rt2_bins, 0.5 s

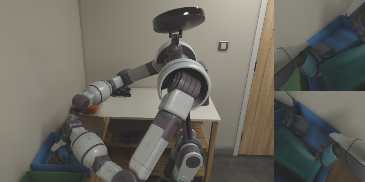R 614 -94 876, -33 0 -94, 94 7 -33, 2, tips 22 41 154, 31 61 154, 7 65 154. L 631 117 869, -18 0 -98, -98 7 18, 30, tips 22 -33 153, 30 -83 154, 5 -84 155. Base. Camera 166 1254 1815, 5 -91 -41, -100 -5 0

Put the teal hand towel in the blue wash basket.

0 128 128 128 128 128 128 255 128 128 128 128 128 128 128 128 128 130 127 120 127 126 130 190 128 128 128 128 128 128 128 128 128 128 128 128
